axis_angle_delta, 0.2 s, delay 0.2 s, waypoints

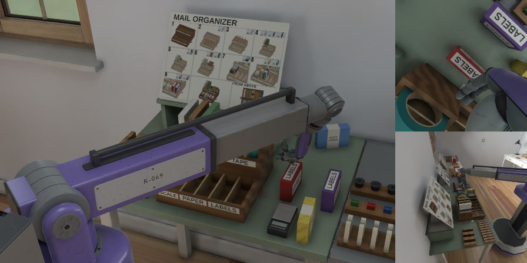R 682 -267 949, 2 92 -40, 1 -40 -92, 52, tips 15 14 122, 24 81 123, 6 82 123, -8 31 78, -18 32 70. Base. Camera -531 -626 1822, 75 38 -54, 41 -91 -7

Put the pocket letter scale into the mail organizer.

position: -3.9 -0.5 -1.5; rotation: -1.00 0.03 0.00 17.2; gripper: 8.5; thumb: 0.0 -1.8 0.0; index: 0.0 1.7 -0.2; middle: 0.0 1.7 0.0; ring: 0.0 0.0 -0.1; little: 0.0 0.0 0.0
base: 0.1 0.0 -0.1
